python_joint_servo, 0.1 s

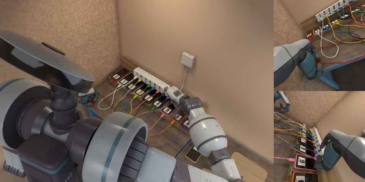R joints 31 53 -36 114 55 -33 -17, 651 -185 153, 44 15 -89, 53 75 39, 17, tips 24 31 134, 25 85 135, 9 54 93. L joints 0 19 10 116 37 -66 -13, 528 319 14, 8 -12 -99, -97 23 -11, 12, tips 24 -35 134, 26 -80 135, 9 -54 93. Torso joints 553. Base. Camera -256 -379 1177, 62 29 -72, 41 -91 -1
right.servo_j([0.547, 0.929, -0.628, 1.985, 0.968, -0.578, -0.299])
right.gripper.move(0.017)
right.move_thumb(0.024, 0.031, 0.134)
right.move_index(0.025, 0.085, 0.135)
right.move_middle(0.009, 0.054, 0.093)
left.servo_j([0.003, 0.339, 0.181, 2.024, 0.644, -1.160, -0.221])
left.gripper.move(0.012)
left.move_thumb(0.024, -0.035, 0.134)
left.move_index(0.026, -0.080, 0.135)
left.move_middle(0.009, -0.054, 0.093)
torso.move(0.553)
base.move(0.000, 0.000, 0.000)

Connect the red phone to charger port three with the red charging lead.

right.servo_j([0.546, 0.929, -0.628, 1.984, 0.967, -0.577, -0.299])
right.move_thumb(0.024, 0.032, 0.134)
right.move_middle(0.009, 0.054, 0.092)
left.servo_j([-0.007, 0.393, 0.170, 2.048, 0.675, -1.189, -0.274])
left.gripper.move(0.009)
left.move_thumb(0.025, -0.037, 0.133)
